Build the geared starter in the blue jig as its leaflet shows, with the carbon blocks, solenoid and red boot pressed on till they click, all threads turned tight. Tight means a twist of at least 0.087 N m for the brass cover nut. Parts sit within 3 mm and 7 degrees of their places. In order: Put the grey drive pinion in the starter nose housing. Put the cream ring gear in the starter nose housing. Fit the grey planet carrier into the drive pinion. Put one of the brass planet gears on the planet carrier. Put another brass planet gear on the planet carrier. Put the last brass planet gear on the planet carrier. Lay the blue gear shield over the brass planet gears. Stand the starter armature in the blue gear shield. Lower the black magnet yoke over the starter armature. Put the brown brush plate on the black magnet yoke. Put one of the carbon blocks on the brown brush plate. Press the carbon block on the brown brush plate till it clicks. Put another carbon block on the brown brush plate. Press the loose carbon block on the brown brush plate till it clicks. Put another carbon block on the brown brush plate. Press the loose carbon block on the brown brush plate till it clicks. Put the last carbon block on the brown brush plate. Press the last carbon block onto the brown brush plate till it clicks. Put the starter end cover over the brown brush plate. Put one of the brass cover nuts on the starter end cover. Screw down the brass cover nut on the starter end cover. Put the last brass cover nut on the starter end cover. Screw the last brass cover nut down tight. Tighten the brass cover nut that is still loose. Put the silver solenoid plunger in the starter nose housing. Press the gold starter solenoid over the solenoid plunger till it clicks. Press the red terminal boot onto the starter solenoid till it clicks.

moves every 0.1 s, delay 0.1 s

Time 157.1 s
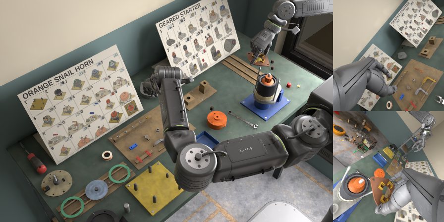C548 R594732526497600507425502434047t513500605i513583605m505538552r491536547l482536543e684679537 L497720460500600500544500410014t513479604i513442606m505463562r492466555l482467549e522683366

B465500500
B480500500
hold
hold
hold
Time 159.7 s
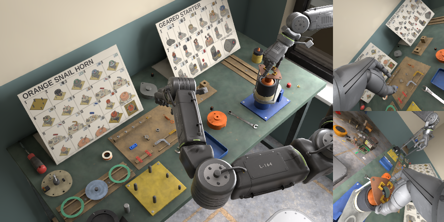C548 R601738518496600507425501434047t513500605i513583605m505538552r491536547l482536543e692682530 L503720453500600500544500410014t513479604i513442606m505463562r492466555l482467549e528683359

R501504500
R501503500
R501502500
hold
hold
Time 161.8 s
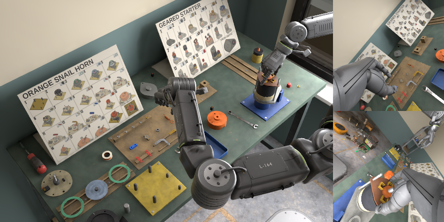C548 R602748518494600508425501434047t513500605i512583605m505538552r491536547l482536543e692687530 L503720453500600500544500410014t513479604i513442606m505463562r492466555l482467549e528683359

hold
Rt500510501i500491502
Rt500501500i501500500
Rt500499500i500501500
Rt500498500i500501500
Rt500498500i500501500
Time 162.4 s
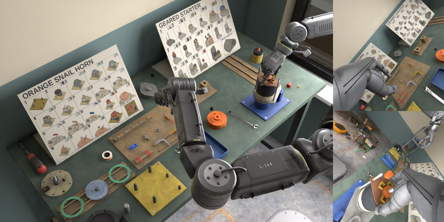C548 R602748518494600508425501434050t513498604i512585605m505538552r491536547l482536543e692687530 L503720453500600500544500410014t513479604i513442606m505463562r492466555l482467549e528683359

Rt500498500i500502499
Rt500492499i500503499m500499504r500500502l500498502
Ri500503499m500500505r500499503l500499502
Rm500500506r500498506l501498505
Rm500500505l500499502
Rm500500505r500500503l501498503
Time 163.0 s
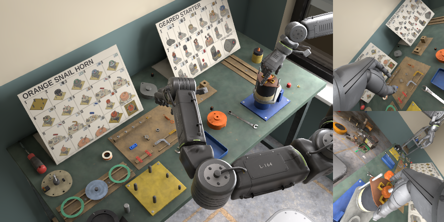C548 R602748518494600508425501434060t513490603i512588604m505537557r492534551l482534546e692686530 L503720453500600500544500410014t513479604i513442606m505463562r492466555l482467549e528683359

Rm500501506r500500503l500499502
Rm500501506r500500502l501499502
hold
Rm500501506r500500501l500500501
Rm500500506
Rm500500507
Rl500501501
R501501500m500501507
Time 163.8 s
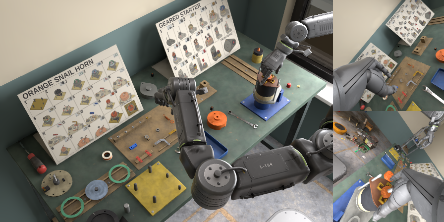C548 R602747518494599508425501434060t513490603i512588604m505536562r492534555l482532550e692686530 L503720453500600500544500410014t513479604i513442606m505463562r492466555l482467549e528683359

R501490500e498494500
R501477501500501499500e502486499
R503463507500506500500
R507458515499512500500i501499500m500500496
R510467522499517500500t500505502i501494502m500500495l501500499
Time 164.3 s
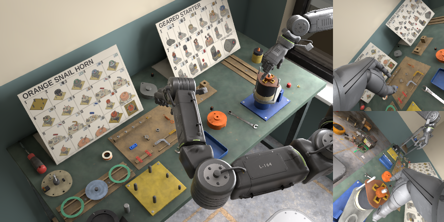C548 R602737521494600508421501438060t513490603i512588604m505537567r492534555l482533550e695682529 L503720453500600500544500410014t513479604i513442606m505463562r492466555l482467549e528683359

R512482527498521500500t499502501i500498501l501500500
R512494531499523500500t500502501i500498501m500500498
R512498532499524501500t500507501i500493501m500499497r500500499l500500499
R512499532499523501500t500504500i500498500m500500499r500500501l499500500
R512499530499523501500t500504501i500499500r500499500l500500499e512497496
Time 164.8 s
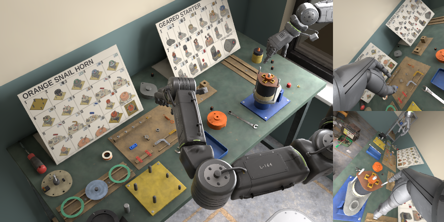C548 R607733533497600507406499467049t513496605i513579606m505537562r492534555l482533549e702681527 L503720453500600500544500410014t513479604i513442606m505463562r492466555l482467549e528683359

R512499530499523500500t500508502i500496501m500500499r500500499l500500499
R512500530499524500500t500499500i500498499m500500501r499500500l501500500
R512500531499524501500t500504499r500501500l500500501
R512500531499524501500t500504498i500499498m500500501r500500501
R512499531499524501500t500507499i500497500
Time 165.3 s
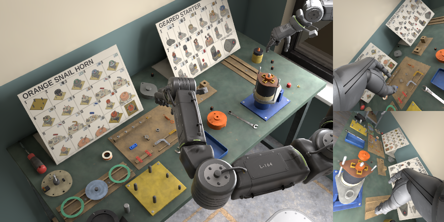C548 R612733547498600506400498501043t513502605i513577605m505537563r492534555l482533550e707680526 L503720453500600500544500410014t513479604i513442606m505463562r492466555l482467549e528683359

R512499531499524500500t500508499i500494500
R512499531499524500500t500504500i500494500
R512499531500523500500t500504500
R512499531500523500500t500503500i500495500
R512499531500523501500t500506500i500494500e499497500
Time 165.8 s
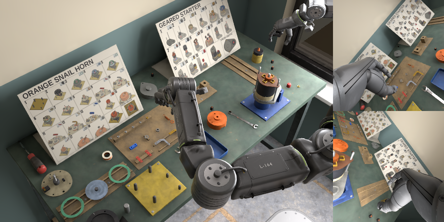C548 R616733560500600504407498536031t513509604i513570605m505537563r492534556l482533550e708680525 L503720453500600500544500410014t513479604i513442606m505463562r492466555l482467549e528683359

R512499531499524501500t500504500e496495501
R512499531499524501500t500506500i500495500
R512499531499524500500t500503500i500495500
R512499531499524500500t500506500
R512500530499524500500t500504500i500496500
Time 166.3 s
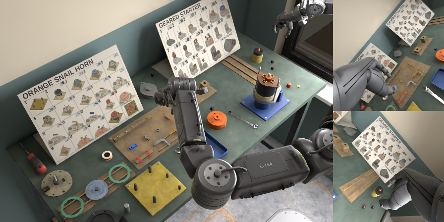C548 R621733573500600502422498563022t513515604i513562605m505537563r492534556l482533550e707679526 L503720453500600500544500410014t513479604i513442606m505463562r492466555l482467549e528683359

R512501530500523500500t500504500i500496500
R512507530500523500500t500504500i500496500
R511517529500522500500t500504500i500496500
R509535522499517500500t500502500e483507506
R506552514500511500500t500508498i500492498m500500498r500500498l501500499
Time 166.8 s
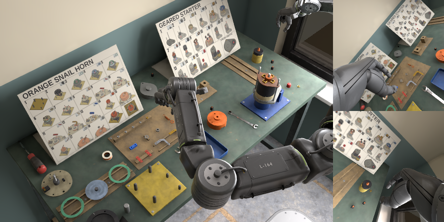C548 R626738587500600500450500587012t513522605i513557605m505537562r492534556l482533550e701680528 L503720453500600500544500410014t513479604i513442606m505463562r492466555l482467549e528683359

R503563506t500501500i500499500m499500500r500500499l501500500
R501567501501502500500t500507498i500493498m500500499l500500499
R501568499t499498501i499503501m500500501r500500501l500500501
R500567498e479526504
R501557497
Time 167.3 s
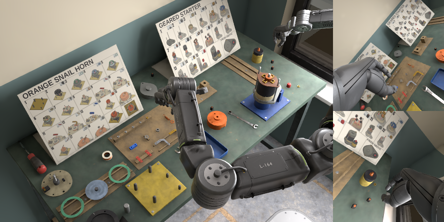C548 R627765589500600500455500589008t513525604i513554605m505537562r492534555l482533550e694689530 L503720453500600500544500410014t513479604i513442606m505463562r492466555l482467549e528683359

R500544497
R500526497t500499500
R500512498
hold
hold
